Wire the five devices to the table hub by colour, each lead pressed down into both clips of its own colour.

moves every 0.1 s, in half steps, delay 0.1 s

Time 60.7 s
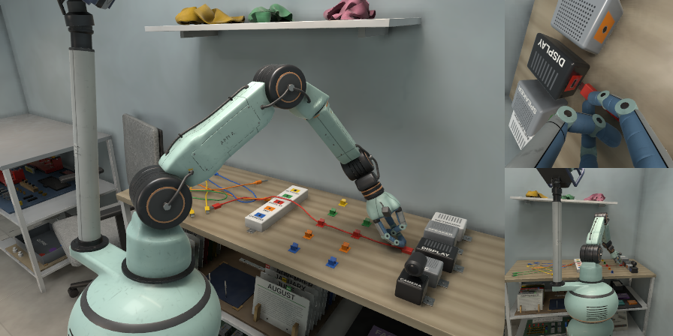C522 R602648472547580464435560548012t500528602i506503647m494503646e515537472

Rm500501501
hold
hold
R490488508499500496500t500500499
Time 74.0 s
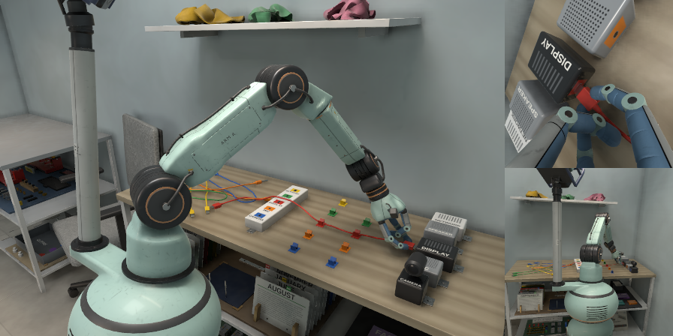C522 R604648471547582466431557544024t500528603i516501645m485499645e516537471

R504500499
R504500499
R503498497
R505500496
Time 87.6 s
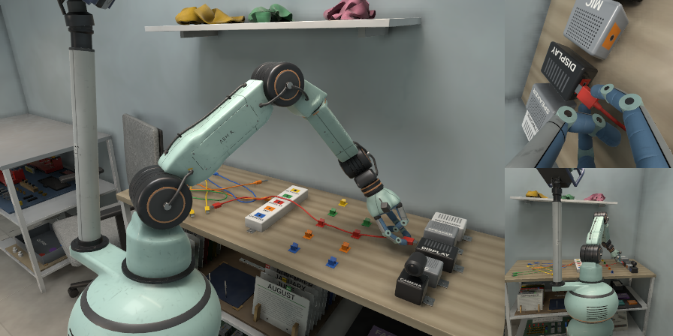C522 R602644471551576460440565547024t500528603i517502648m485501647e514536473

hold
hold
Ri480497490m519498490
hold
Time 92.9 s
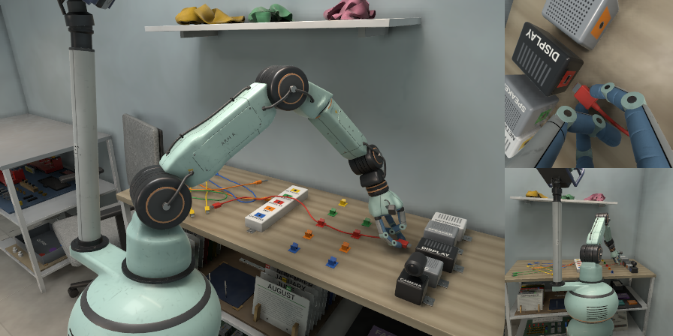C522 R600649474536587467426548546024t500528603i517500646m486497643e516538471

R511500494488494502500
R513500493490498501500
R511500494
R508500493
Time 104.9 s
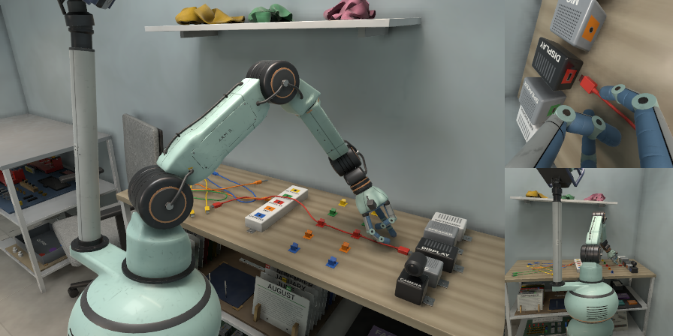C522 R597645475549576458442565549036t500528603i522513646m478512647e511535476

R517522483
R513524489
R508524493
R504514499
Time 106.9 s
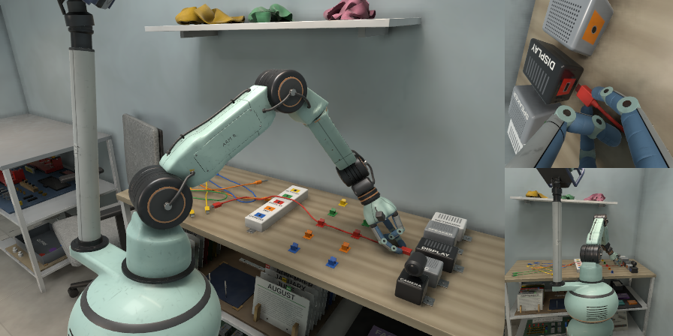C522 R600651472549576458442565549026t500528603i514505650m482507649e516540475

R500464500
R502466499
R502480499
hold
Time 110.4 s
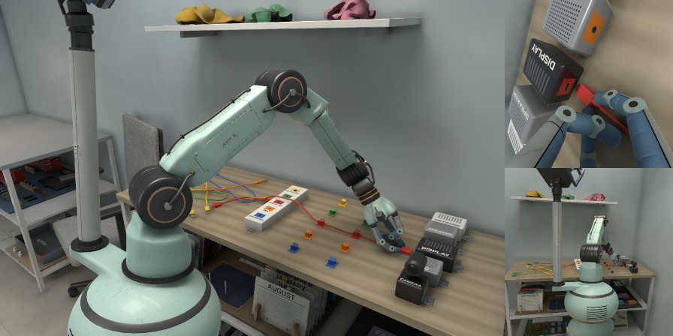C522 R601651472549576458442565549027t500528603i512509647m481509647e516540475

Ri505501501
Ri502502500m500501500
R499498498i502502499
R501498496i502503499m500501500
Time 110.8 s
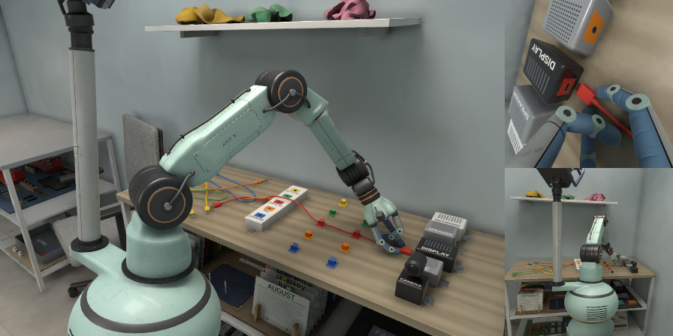C522 R601651472549576458442565549032t500528603i519509648m480510647e516540475

R500500494i501502499m500501500
R499502496
R499502498
Rm500501500
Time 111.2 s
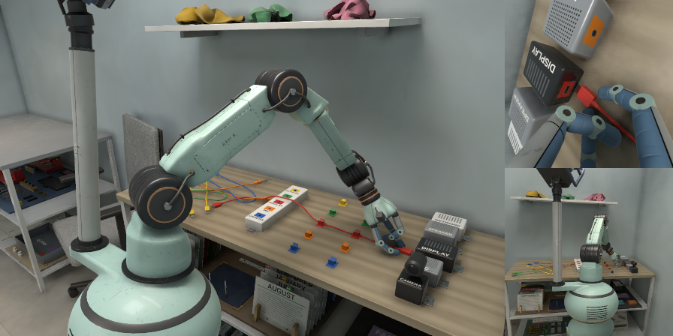C522 R600651471550576458442565549033t500528603i520511646m480510647e516540474

Ri500500501m501502499
Rm501503499
Ri500501502m501504499
R503500501m500503500
Ri500502502m498502501
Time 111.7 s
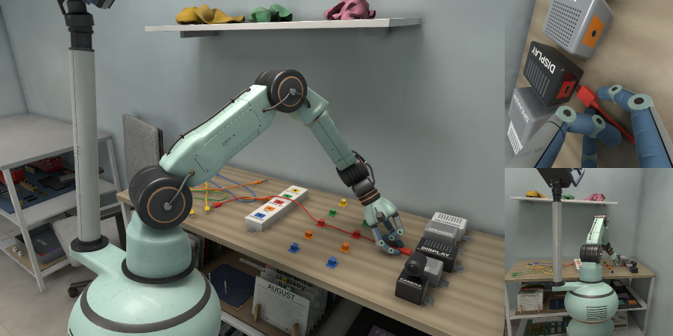C522 R600651471549576458442565549033t500528603i519510647m481512646e516540474

R504502501i501503501m497500502
R504502501i501504500m496498503
Ri501504498m496497503
Ri501504497m497497502
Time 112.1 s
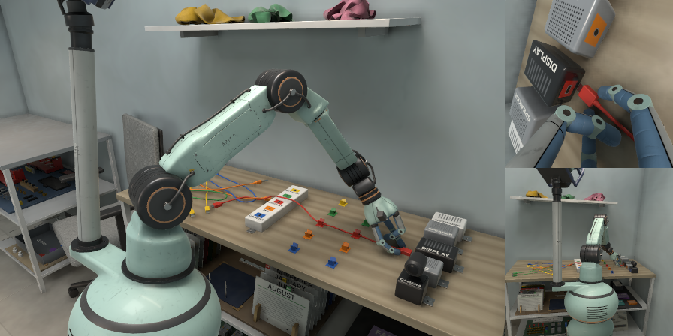C522 R601651471549576458442565549034t500528603i520511648m479511648e516540474

Ri500504497m499498500
Ri500502498m501501498
Ri495496501m511498498
Ri491492502m518494496
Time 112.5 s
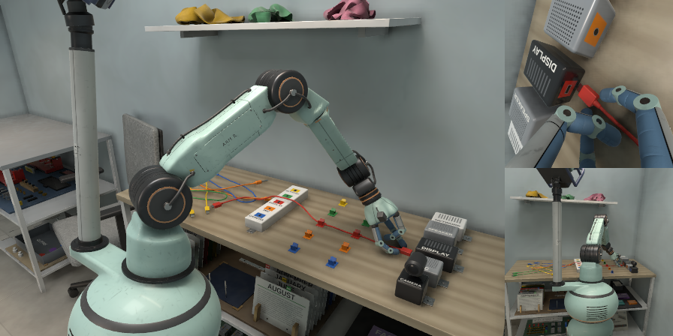C522 R601651471549576458442565549034t500528603i520514644m479509647e516540474

Ri491492502m516493496
Ri490492501m517492494
Ri488492498m518492492
Ri485492495m518493491
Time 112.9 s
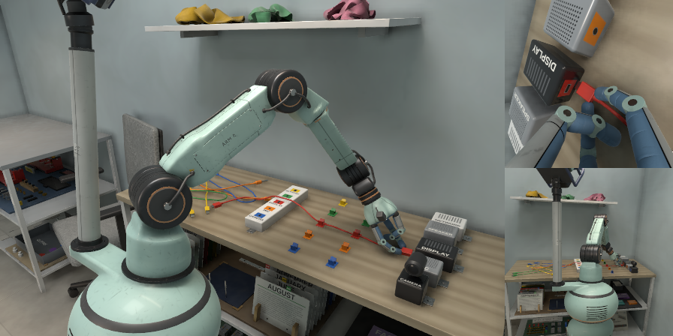C522 R601651471549576458442565549021t500528603i516508649m491503646e516540474

Ri484493494m517495491
hold
hold
R505502496
hold
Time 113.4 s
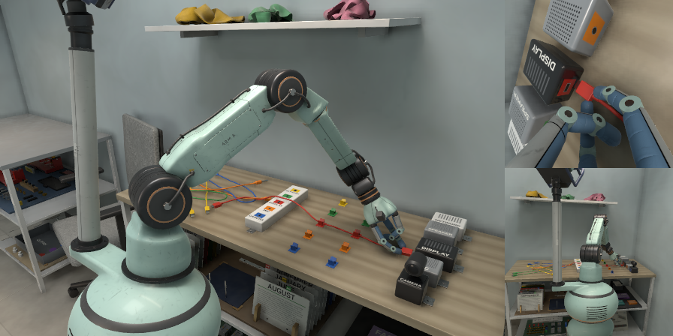C522 R600651472549576458442565549021t500528603i516506650m491502647e516540475

hold
R500484500
R497470503
R497476503
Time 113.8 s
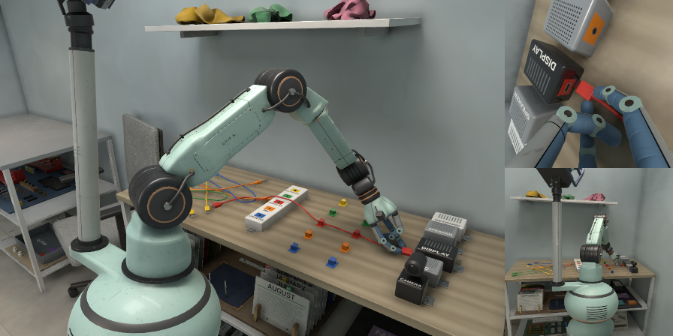C522 R600650472549576458442565549020t500528603i516506650m492501647e515539474

hold
Rm510498495
Rt500500499m508499495
Ri497501498m503501496
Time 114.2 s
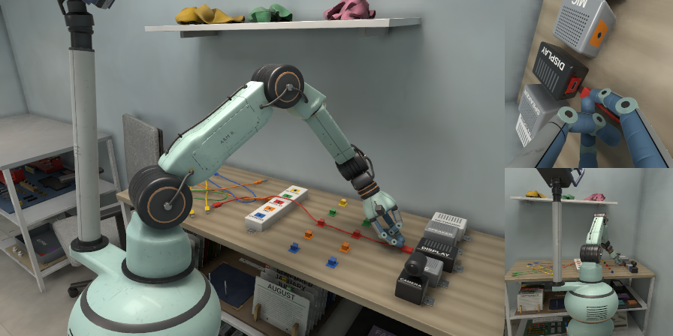C522 R600647472549576458442565549011t500528603i510503648m500498642e514537474

Ri488496492m505499494
Rm505499493
Ri488494491m506499494
Ri489493491
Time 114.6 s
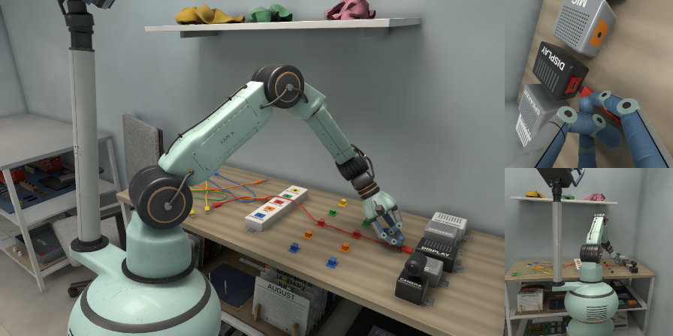C522 R600647472549576458442565549012t500528602i505505645m502494636e514537474

Rt500500501i491493491m503503499
Ri492493491
hold
hold
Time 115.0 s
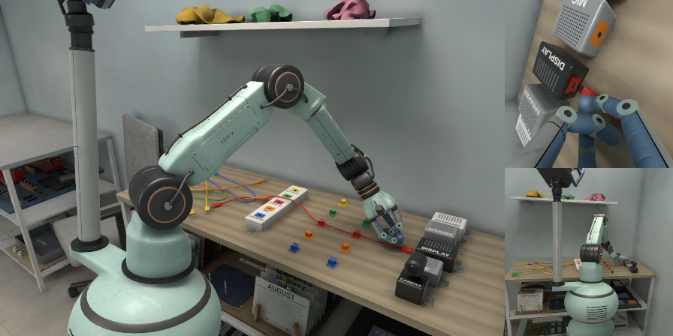C522 R600647472549576458442565549012t500528603i501503641m506492631e514537474

Rt500500499
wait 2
Ri499497500m498505504
Ri518508506m482515515
Rm483514513
Rt500500501i515505504m483513511
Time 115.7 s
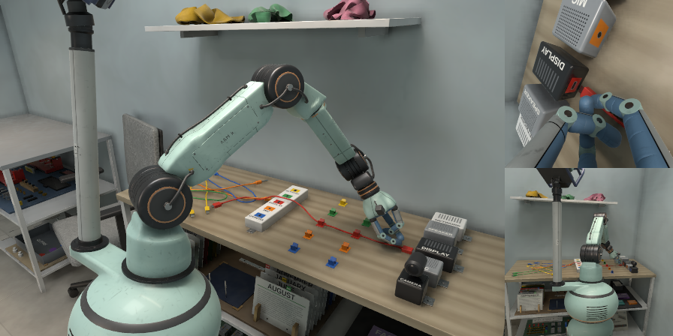C522 R600647472549576458442565549013t500528602i509508645m499498639e514537474

Ri507503501m485510504
Rm489507503
hold
Rt500500499
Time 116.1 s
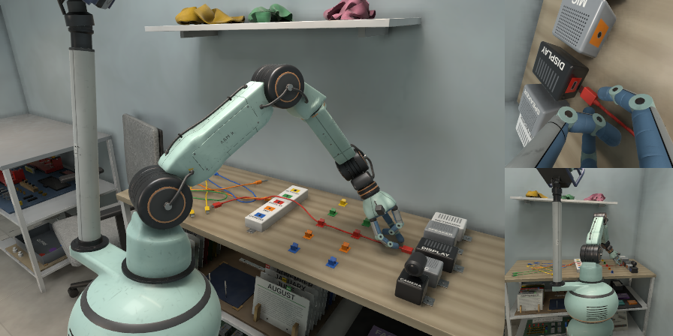C522 R600647472549576458442565549032t500528603i519511646m482510646e514537474

hold
hold
R510506503500492500500
R518514504501486502500t500500501
R515518501501490502500
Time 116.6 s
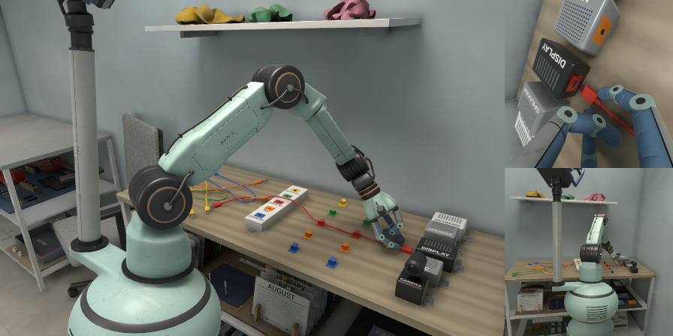C522 R601648473551576460440565547034t500528602i520512646m480511647e514538474

R506516500
hold
R500502500
hold
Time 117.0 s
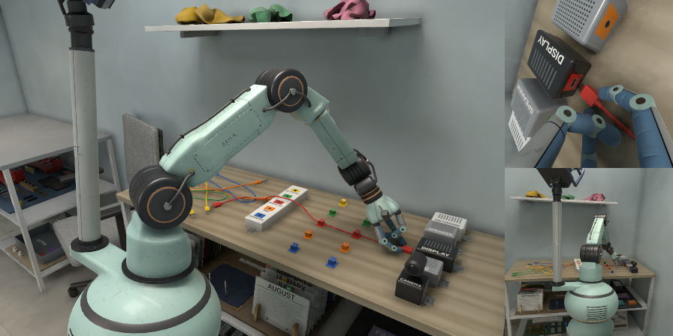C522 R603651473552577462438564545034t500528603i520512646m480511647e516540474

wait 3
R498502501
hold
R500504500
hold
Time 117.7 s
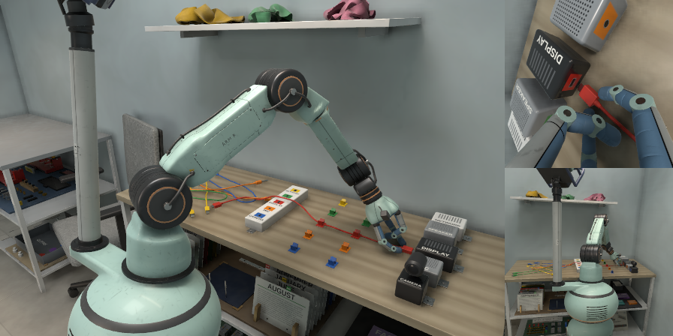C522 R603651473552577462438564545034t500528603i520512646m480511647e516540474

hold
R500502500
hold
hold
Ri491495501m509496500
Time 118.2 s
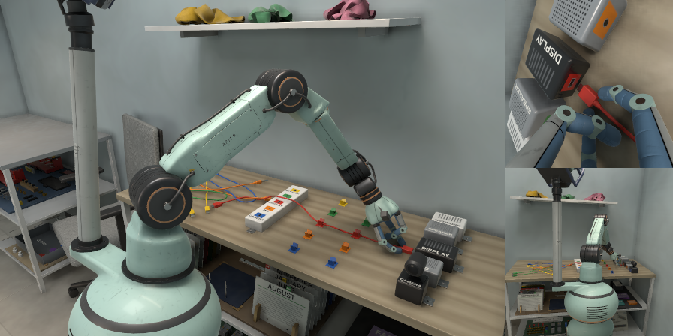C522 R603651473552577462438564545033t500528603i520511646m480511647e516540474

Ri489494501m512494500
hold
Ri493498499
Ri493499498m509498497
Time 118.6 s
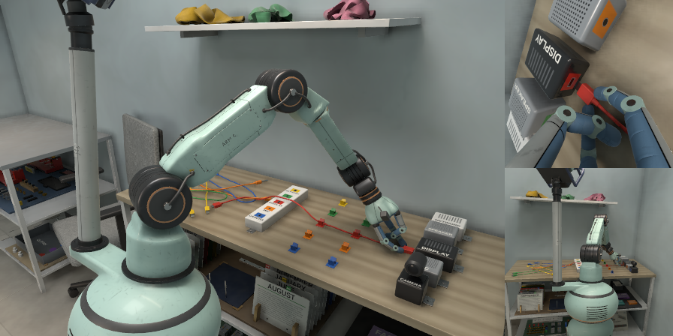C522 R602651473552577462438564545026t500528603i516507649m485508649e516540474

Rm509498497
Ri492500498
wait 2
R498498501
R493494505
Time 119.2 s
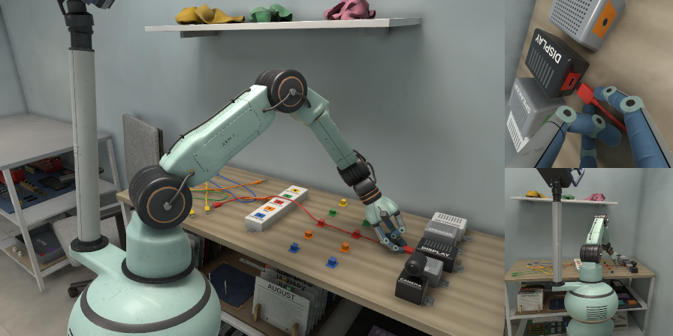C522 R602651473552577462438564545026t500528603i516507650m485508649e516540474

R491490505
R491486505
R491484505i497499499m503499499
R493484505i498499500
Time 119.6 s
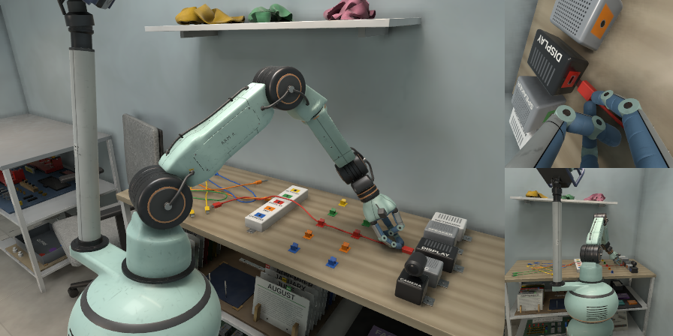C522 R601649474552577462438564545017t500529603i509507648m493506646e514538474

hold
R498498501t500500499
hold
Ri503501499m495501500
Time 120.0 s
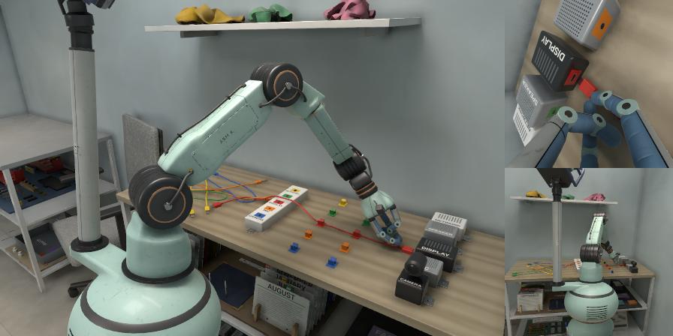C522 R600647475552577462438564545016t500528602i508507648m494505646e513537474

Ri512504499m488505500
Rm488506500
hold
Ri504502500
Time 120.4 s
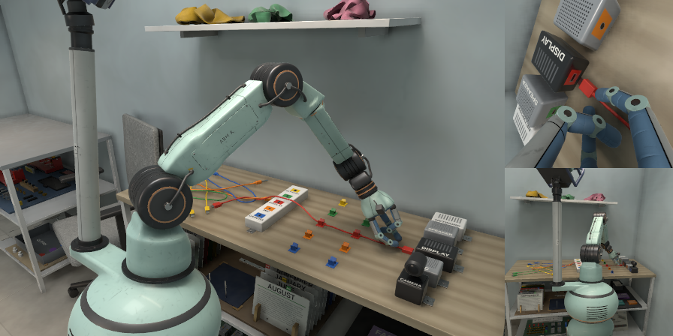C522 R600647475552577462438564545029t500528602i517510647m483510646e513537474

hold
hold
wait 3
R514506491500502500500
R524510483
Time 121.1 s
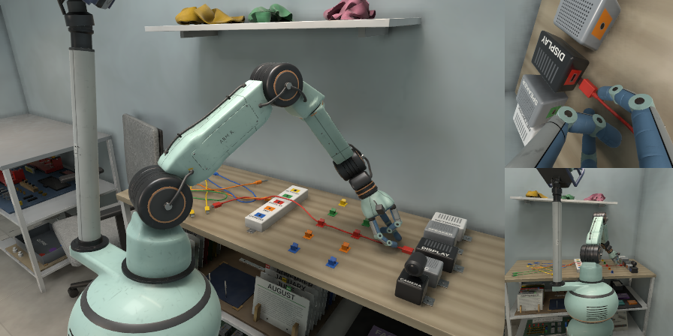C522 R600647475552577462438564545033t500528602i520511647m481511646e513537474

R517516488500502500500
R507516495
R502510499
hold
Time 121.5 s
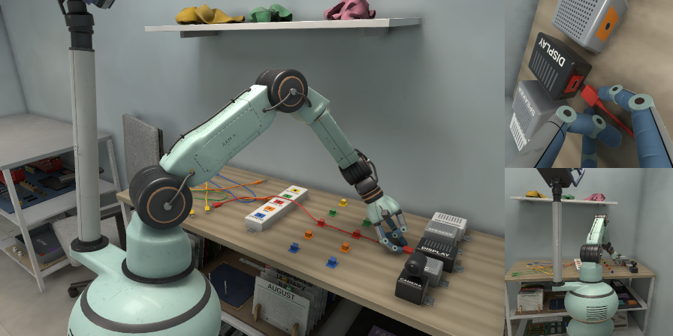C522 R603650472551577461439564546033t500528602i520511647m481511646e516540474

hold
hold
R499500498
hold
R500502500
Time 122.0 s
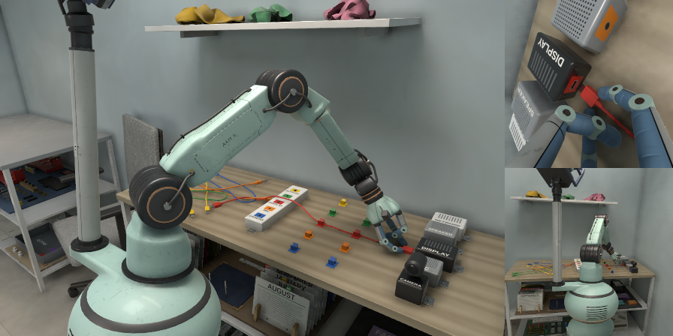C522 R603651472551577461439564546033t500528602i520511647m481511646e516540474

R500504500
R500504500
R500504500
hold
